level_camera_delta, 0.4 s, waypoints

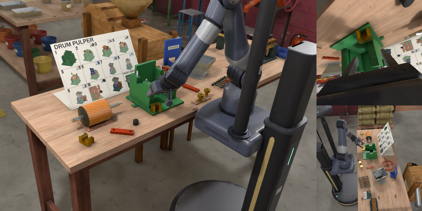R 34 668 1233, -30 70 65, -90 1 -43, 70. Base. Camera 775, 3 51 86, 100 -6 0

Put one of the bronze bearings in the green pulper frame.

R500564499500500500500 B500500500
